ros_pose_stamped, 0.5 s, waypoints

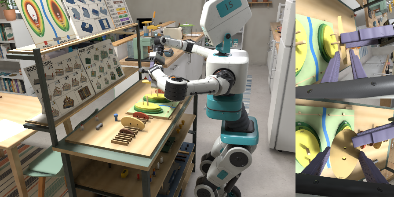R 472 -13 1056, 3 50 -87, 23 84 49, 78. L 437 21 1064, 21 -85 -49, -3 -51 86, 26. Base. Camera 8 1482 1574, 30 -88 -38, -95 -31 -4
right_pose: {position: {x: 0.4717, y: -0.0130, z: 1.0564}, orientation: {x: -0.114, y: -0.959, z: -0.259, w: 0.016}}
right_gripper: {position: 0.0782}
left_pose: {position: {x: 0.4372, y: 0.0205, z: 1.0639}, orientation: {x: 0.863, y: 0.038, z: 0.097, w: 0.494}}
left_gripper: {position: 0.0259}
base: {forward: 0.0000, left: 0.0000, turn_left: 0.000}

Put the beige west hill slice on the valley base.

right_pose: {position: {x: 0.4819, y: 0.0110, z: 1.0455}, orientation: {x: -0.511, y: -0.839, z: -0.168, w: 0.080}}
right_gripper: {position: 0.0683}
left_pose: {position: {x: 0.4336, y: 0.1003, z: 1.0642}, orientation: {x: 0.906, y: 0.026, z: 0.115, w: 0.406}}
base: {forward: 0.0001, left: 0.0000, turn_left: 0.000}
